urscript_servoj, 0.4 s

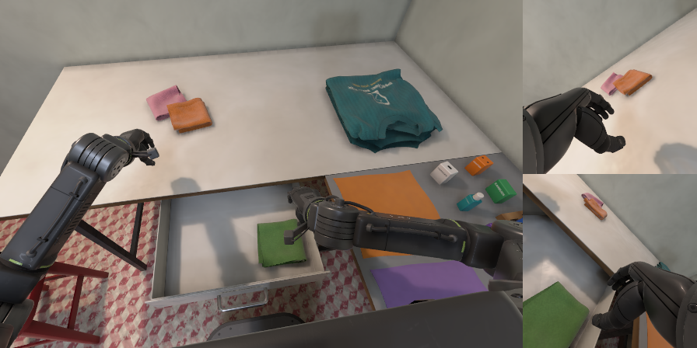R joints 27 53 -68 136 3 -78 73, 385 -139 842, 10 2 -100, 99 8 10, 53, tips 13 7 104, 17 72 105, 3 72 106, -10 72 102, -23 75 92. L joints 26 39 -30 110 19 -70 48, 573 215 913, 22 -11 -97, -97 -14 -21, 39, tips 13 -13 104, 18 -65 105, 3 -65 105, -10 -66 102, -23 -68 92. Torso joints 733. Base. Head -9 54. Camera 125 -11 1393, 57 -9 -81, -15 -99 0
servoj([0.4725, 0.9259, -1.1838, 2.3808, 0.0574, -1.3659, 1.2772]) # right
rq_move(88) # right
set_thumb([0.013, 0.007, 0.104]) # right
set_index([0.017, 0.072, 0.105]) # right
set_middle([0.003, 0.072, 0.106]) # right
set_ring([-0.010, 0.072, 0.102]) # right
set_little([-0.023, 0.075, 0.092]) # right
servoj([0.4596, 0.6745, -0.5228, 1.9272, 0.3308, -1.2180, 0.8453]) # left
rq_move(130) # left
set_thumb([0.013, -0.013, 0.104]) # left
set_index([0.018, -0.065, 0.105]) # left
set_middle([0.003, -0.065, 0.105]) # left
set_ring([-0.010, -0.066, 0.102]) # left
set_little([-0.023, -0.068, 0.092]) # left
set_torso([0.733])
set_base([0.000, 0.000, 0.0000])
set_head([-0.1509, 0.9480])

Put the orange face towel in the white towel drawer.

servoj([0.5331, 1.0610, -1.0988, 2.4038, 0.2031, -1.2082, 1.2223]) # right
rq_move(86) # right
set_middle([0.004, 0.072, 0.106]) # right
set_little([-0.023, 0.074, 0.091]) # right
set_thumb([0.012, -0.012, 0.104]) # left
set_ring([-0.011, -0.066, 0.103]) # left
set_base([0.000, 0.000, -0.0001])
